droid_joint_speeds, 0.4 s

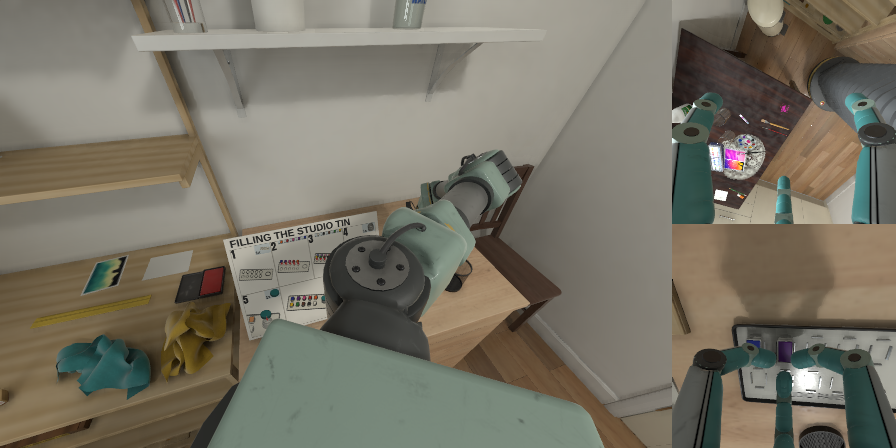R joints 88 122 -140 63 -66 50 -87, -67 -754 29, 10 -3 -99, -99 3 -10, 19, tips 0 -18 133, 15 9 133, -15 9 133. L joints -11 141 10 100 -68 92 -103, 398 389 466, 0 0 -100, 0 -100 0, 142, tips 0 82 147, 71 -41 147, -71 -41 147. Torso joints 440. Base. Head -74 42. Camera 44 -83 682, 20 -71 -67, -96 -27 0

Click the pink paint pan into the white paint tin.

[-0.49, -0.05, 0.38, 0.45, -0.08, -0.14, 0.38, 0.77, 0.000, 0.000, 0.000, 0.000, 0.000, 0.000, 0.000, 0.000, 0.000, 0.00, 0.00, 0.00, 0.00, 0.00, 0.00, 0.00, 0.00, 0.000, 0.000, 0.000, 0.000, 0.000, 0.000, 0.000, 0.000, 0.000, 0.000, 0.000, 0.000, 0.000, 0.00, 0.00]
